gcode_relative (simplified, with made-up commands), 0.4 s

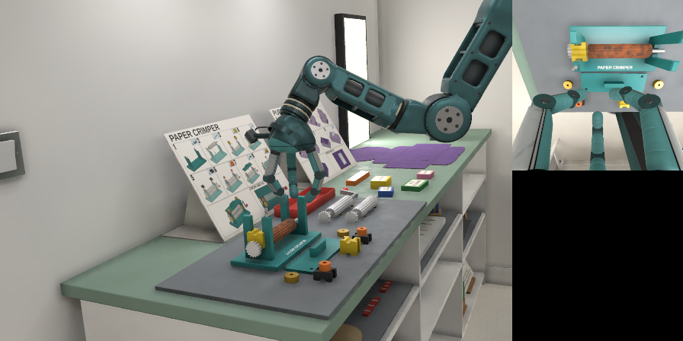R 546 27 1013, -1 0 -100, -84 -55 1, 40, tips 0 -28 152, 25 14 152, -24 14 152. Base. Camera 560 1089 1277, 6 -98 -19, -100 -4 -7

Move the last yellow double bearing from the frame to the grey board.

G91 G1 X43.6 Y8.7 Z0.8 A0.0 B0.0 C0.0 S40.7
